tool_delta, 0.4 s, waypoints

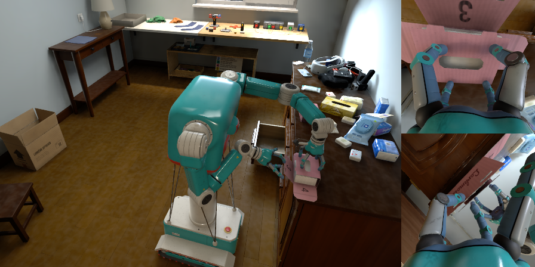R 394 864 966, 91 42 -6, 41 -91 -8, 18, tips 0 -17 123, 98 0 106, 0 15 123, -94 0 110. L 525 847 960, -1 100 4, -58 -4 82, 96, tips 0 54 123, 54 0 123, 0 -54 123, -54 0 123. Base. Camera 924, 0 58 82, 100 0 0

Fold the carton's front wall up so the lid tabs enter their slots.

R497512535493497503499t500501500i502500498m500500500r501500500 L501501501494504501499t500500500i501500499m500501500r499500500 B500500500
